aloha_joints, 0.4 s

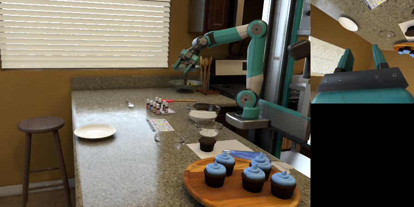R joints 45 -8 121 -47 34 118, 581 -206 302, 65 22 -73, -67 61 -42, 50. Torso joints 678. Camera 1127 1115 473, -29 -93 -24, -96 29 3
[0.779, -0.137, 2.104, -0.826, 0.586, 2.062, 0.53, 0.678]

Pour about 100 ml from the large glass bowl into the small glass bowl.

[0.570, -0.029, 2.120, -0.436, 0.655, 1.799, 0.53, 0.678]
